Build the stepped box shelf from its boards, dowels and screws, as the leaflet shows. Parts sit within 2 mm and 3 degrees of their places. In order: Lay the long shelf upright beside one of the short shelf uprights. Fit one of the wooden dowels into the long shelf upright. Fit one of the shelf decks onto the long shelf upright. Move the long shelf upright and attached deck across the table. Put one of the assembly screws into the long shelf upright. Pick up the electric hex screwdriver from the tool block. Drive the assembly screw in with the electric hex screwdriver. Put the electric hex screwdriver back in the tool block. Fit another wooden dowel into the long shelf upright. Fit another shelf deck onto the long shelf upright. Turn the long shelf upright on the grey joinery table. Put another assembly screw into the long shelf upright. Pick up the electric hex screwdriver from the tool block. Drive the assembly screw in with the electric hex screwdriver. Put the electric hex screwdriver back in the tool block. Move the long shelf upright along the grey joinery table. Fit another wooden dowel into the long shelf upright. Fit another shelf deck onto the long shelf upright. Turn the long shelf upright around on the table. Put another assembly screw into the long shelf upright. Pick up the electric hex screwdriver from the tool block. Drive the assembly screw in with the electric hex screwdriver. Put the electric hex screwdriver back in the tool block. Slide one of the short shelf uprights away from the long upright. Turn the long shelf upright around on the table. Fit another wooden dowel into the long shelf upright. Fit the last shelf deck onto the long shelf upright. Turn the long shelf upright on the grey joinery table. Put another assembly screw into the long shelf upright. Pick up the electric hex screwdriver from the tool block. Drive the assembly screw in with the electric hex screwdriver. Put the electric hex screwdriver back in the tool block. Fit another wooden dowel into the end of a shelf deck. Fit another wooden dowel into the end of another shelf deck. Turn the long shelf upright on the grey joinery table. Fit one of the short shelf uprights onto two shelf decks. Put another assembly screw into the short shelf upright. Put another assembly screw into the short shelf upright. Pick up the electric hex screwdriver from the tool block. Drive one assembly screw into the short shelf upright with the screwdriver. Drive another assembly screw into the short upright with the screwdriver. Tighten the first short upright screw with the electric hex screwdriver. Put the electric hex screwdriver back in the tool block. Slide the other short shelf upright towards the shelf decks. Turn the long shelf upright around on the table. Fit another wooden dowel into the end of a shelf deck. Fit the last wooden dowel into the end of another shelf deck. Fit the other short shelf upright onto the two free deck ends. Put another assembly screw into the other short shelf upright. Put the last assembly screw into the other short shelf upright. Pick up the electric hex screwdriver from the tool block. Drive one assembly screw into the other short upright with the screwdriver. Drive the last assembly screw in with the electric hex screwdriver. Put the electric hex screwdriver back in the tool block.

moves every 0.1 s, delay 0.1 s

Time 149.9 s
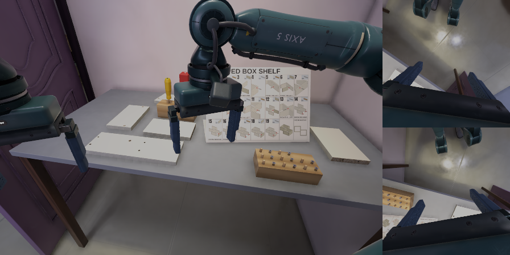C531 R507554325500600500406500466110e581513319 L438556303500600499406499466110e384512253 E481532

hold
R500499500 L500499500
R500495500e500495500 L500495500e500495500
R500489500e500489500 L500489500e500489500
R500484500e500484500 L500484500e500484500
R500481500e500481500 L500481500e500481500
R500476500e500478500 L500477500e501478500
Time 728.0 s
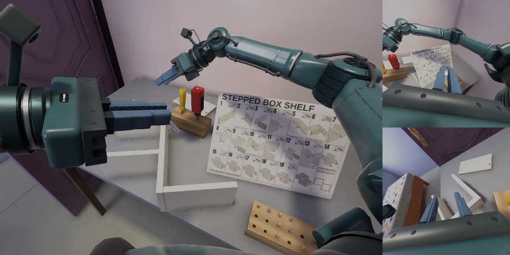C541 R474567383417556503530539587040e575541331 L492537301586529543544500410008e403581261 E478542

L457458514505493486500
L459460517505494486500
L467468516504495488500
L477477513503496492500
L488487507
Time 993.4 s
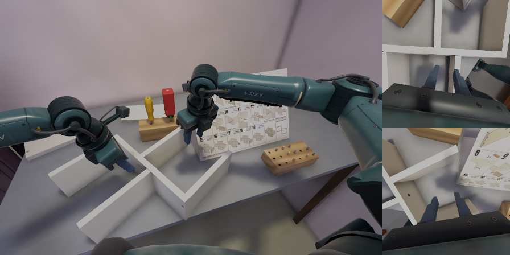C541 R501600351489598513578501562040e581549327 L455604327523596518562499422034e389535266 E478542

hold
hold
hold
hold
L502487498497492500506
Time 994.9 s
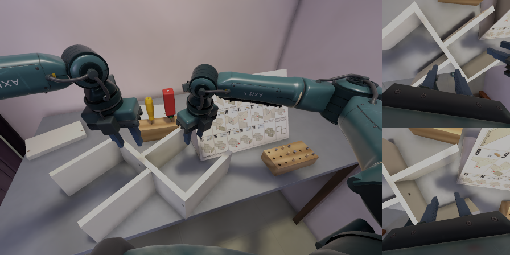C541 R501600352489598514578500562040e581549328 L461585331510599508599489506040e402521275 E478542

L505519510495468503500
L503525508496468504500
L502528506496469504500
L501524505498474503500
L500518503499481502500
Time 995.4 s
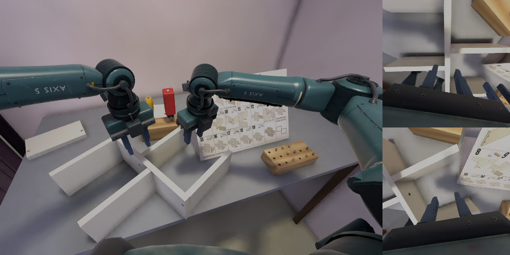C541 R501600352489598514578500562040e581549328 L463596335501600501579498562040e412524282 E478542

L500511501499490501500
hold
hold
hold
hold
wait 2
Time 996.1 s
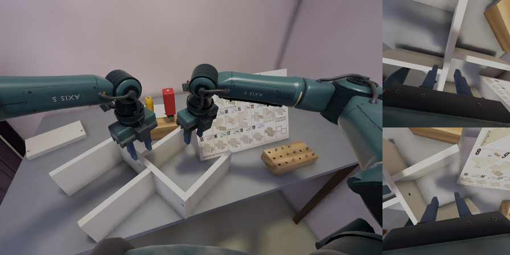C541 R501600352489598514578500562040e581549328 L463601336499600500566500575040e414526283 E478542

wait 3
L501514500
L502528500
L502537500
L500538500
L500536500
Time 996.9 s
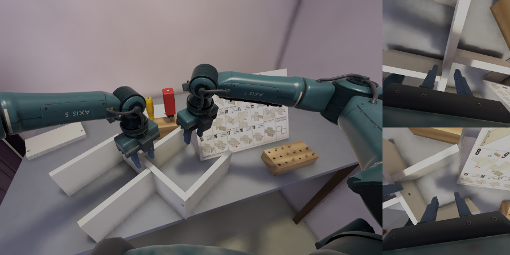C541 R501600352489598514578500562040e581549328 L463613336499600500566501575040e416532284 E478542

L501529500
L500516500
L500505500
hold
hold
L500500500500500500460
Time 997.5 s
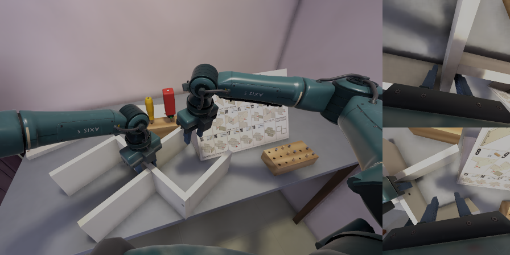C541 R501600352489598514578500562040e581549328 L464623336499600500567500575040e417539285 E478542

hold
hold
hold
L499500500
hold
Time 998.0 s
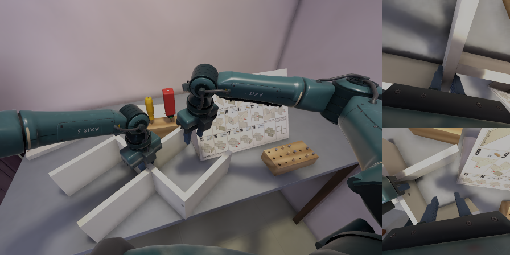C541 R501600352489598514578500562040e581549328 L464623336499600500567500575018e418539285 E478542

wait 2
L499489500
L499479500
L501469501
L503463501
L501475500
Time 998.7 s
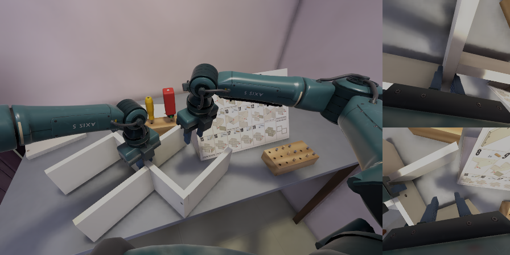C541 R501600352489599513578500562040e581549327 L463618336499600500566501575018e417536284 E478542

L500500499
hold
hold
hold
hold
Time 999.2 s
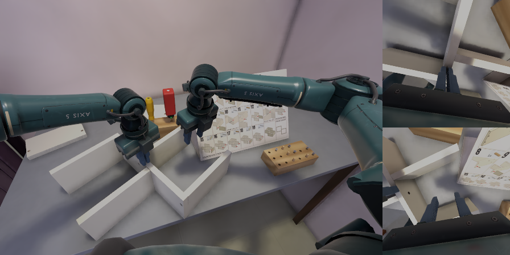C541 R501600352489598514578500562040e581549328 L463612336499600500566500575000e416533285 E478542

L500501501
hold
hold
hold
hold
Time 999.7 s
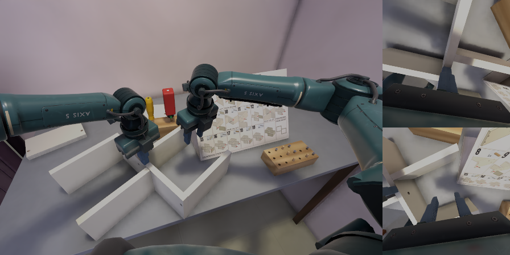C541 R501600352489598514578500562040e581549328 L463612336499600500567500575000e416532284 E478542

L500496500500500500540
L500492500
L500493500
hold
L500499500
hold
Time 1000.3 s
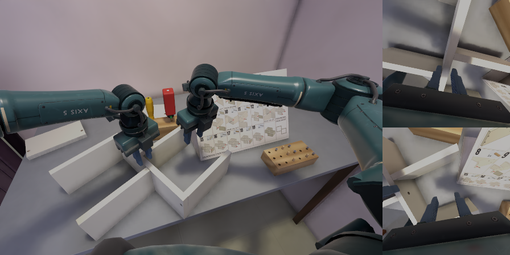C541 R501600352489598514578500562040e581549328 L463610336499600500567501575028e415531284 E478542

hold
hold
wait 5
L500512500
L499525501
L499531501500501501500
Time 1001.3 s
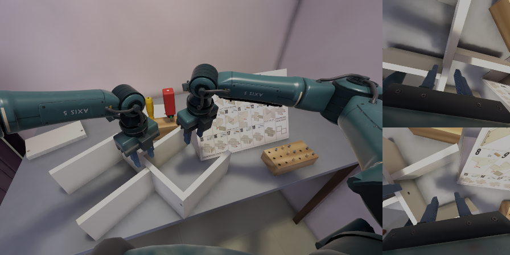C541 R501600352489598514578500562040e581549328 L463611336499600500566500575040e415532284 E478542

L499531502
L499529501
L498525501
L499515501
L500505500
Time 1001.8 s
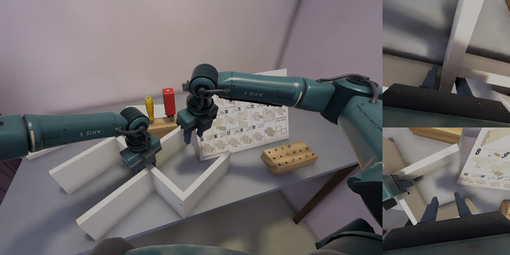C541 R501600352489598514578500562040e581549328 L463627337498600500567501574040e418542286 E478542

hold
hold
hold
hold
L500500500500501500460
hold
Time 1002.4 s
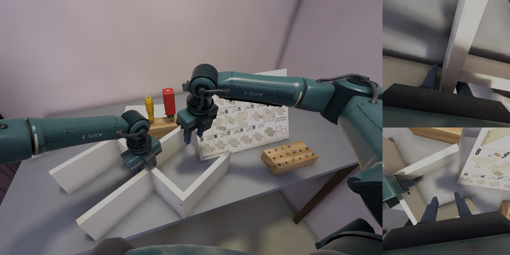C541 R501600352489598514578500562040e581549328 L463628337498600500567501574040e419542286 E478542

hold
hold
hold
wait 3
L500497500
L500495500
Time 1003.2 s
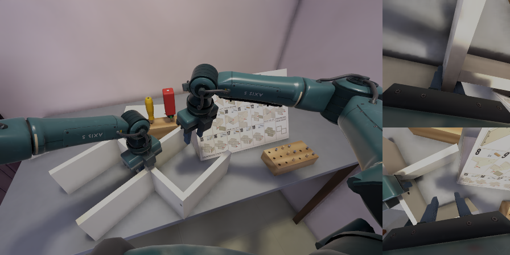C541 R501600352489598514578500562040e581549328 L463628337499600500568501574018e418542286 E478542

L500492500
L500489500
L500484501500499500500
L501479502
L501470501501499500500
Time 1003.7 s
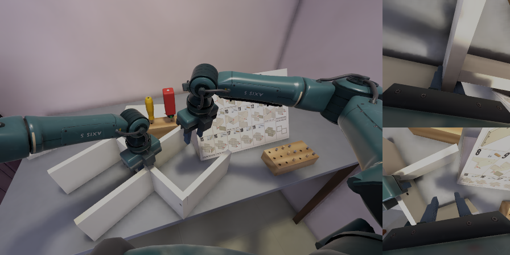C541 R501600352489598513578500562040e581549327 L463626336499600500567501574018e418541285 E478542

L501469500501499499500
L500478500
hold
hold
hold
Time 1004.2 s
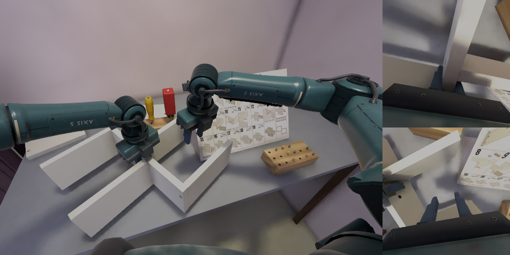C541 R501600352489598513578500562040e581549327 L463618337499600500566500575018e416536284 E478542

hold
hold
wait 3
L492494502501506500500
L483494504501513500500
L475495506500518501500
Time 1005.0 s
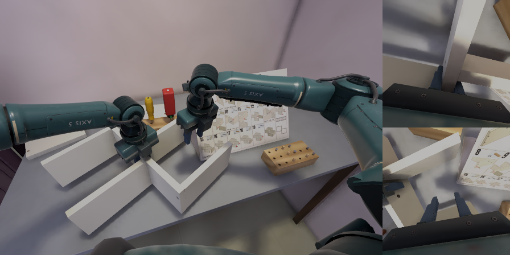C541 R501600352489598513578500562040e581549327 L460618337500600501571499570018e415536284 E478542

L473495507500518501500
L472494507501518501500
L472493507502518501500
L472494507501518501500
L472494508501518501500
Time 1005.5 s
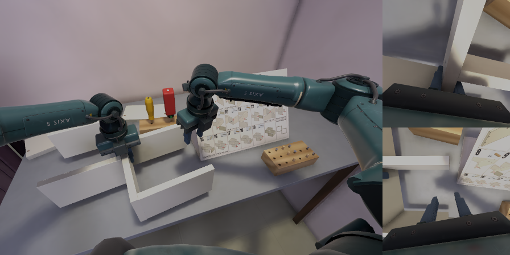C541 R501600352489598513578500562040e581549327 L446618341500600501592500539018e409538281 E478542

L473494507501519501500
L473494507501519501500
L473494507500519501500
L472494507501519501500
L472494507501519501500
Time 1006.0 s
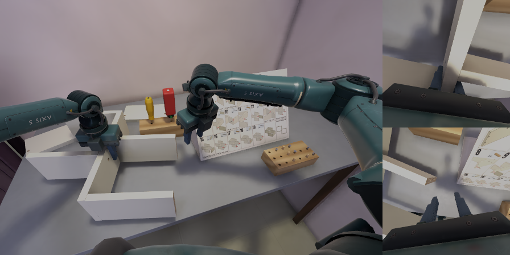C541 R501600352489598513578500562040e581549327 L431618345500600500600500501018e405540278 E478542

L472494507501519501500
L473494507501519501500
L474494507501518501500
L477494506501515501500
L482494505501512500500
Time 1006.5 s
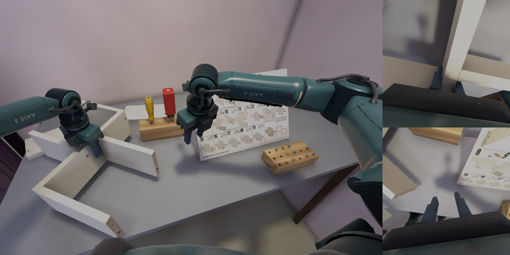C541 R501600352489598513578500562040e581549327 L417618348500600500594500466018e403542277 E478542

L490494503501506500500
hold
hold
L501493499
L501493499500501500500
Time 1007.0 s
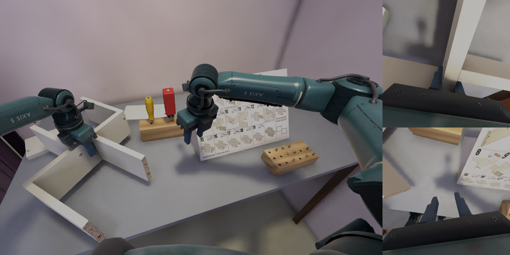C541 R501600352489599513578500562040e581549327 L412618350500600501590500456018e403543277 E478542

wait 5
L501493500
hold
hold
L500493499
hold
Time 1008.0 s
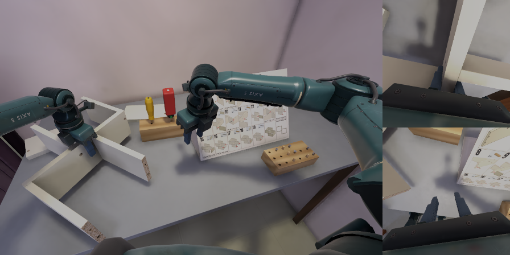C541 R501600352489599513578500562040e581549327 L413618350501600501589500455018e403543277 E478542

L500499499
L500510500
L501516499
L501512500
L501506500
